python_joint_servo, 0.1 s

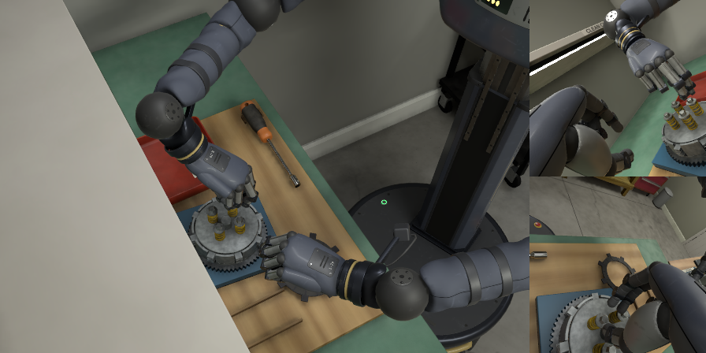R joints 46 33 -36 67 84 -98 -92, 538 -245 137, 0 0 -100, -34 94 0, 20, tips 15 30 124, 23 64 125, 6 64 125, -10 40 66, -21 39 60. L joints 50 14 -58 62 117 -39 -76, 612 -91 181, 15 -60 -79, -19 76 -62, 13, tips 15 -27 124, 15 -66 125, 7 -43 74, -10 -40 66, -21 -39 60. Torso joints 859. Base. Camera 999 203 1117, -44 -36 -82, -63 78 0
right.servo_j([0.798, 0.583, -0.624, 1.169, 1.475, -1.717, -1.603])
right.gripper.move(0.020)
right.move_thumb(0.015, 0.030, 0.124)
right.move_index(0.023, 0.064, 0.125)
right.move_middle(0.006, 0.064, 0.125)
right.move_ring(-0.010, 0.040, 0.066)
right.move_little(-0.021, 0.039, 0.060)
left.servo_j([0.874, 0.244, -1.015, 1.085, 2.041, -0.688, -1.322])
left.gripper.move(0.013)
left.move_thumb(0.015, -0.027, 0.124)
left.move_index(0.015, -0.066, 0.125)
left.move_middle(0.007, -0.043, 0.074)
left.move_ring(-0.010, -0.040, 0.066)
left.move_little(-0.021, -0.039, 0.060)
torso.move(0.859)
base.move(0.000, 0.000, 0.000)

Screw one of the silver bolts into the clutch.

right.servo_j([0.810, 0.572, -0.637, 1.143, 1.472, -1.734, -1.649])
right.move_thumb(0.015, 0.029, 0.124)
left.servo_j([0.874, 0.245, -1.016, 1.088, 2.040, -0.686, -1.321])
left.move_middle(0.006, -0.043, 0.074)
